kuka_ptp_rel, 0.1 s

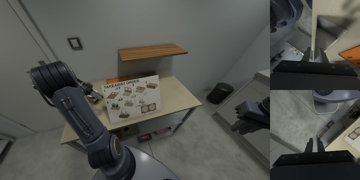R joints -10 -1 6 92 -19 95 16, 356 -234 318, 0 0 -100, 0 100 0, 14. L joints 40 12 -31 90 31 102 -105, 274 447 200, 27 -74 -61, 59 63 -50, 30. Torso joints 428. Base. Camera 42 41 665, 62 35 -70, 49 -87 0

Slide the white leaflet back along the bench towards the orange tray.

L: PTP_REL {A1 0.42, A2 0.25, A3 -0.14, A4 -1.07, A5 0.07, A6 0.97, A7 -0.04}
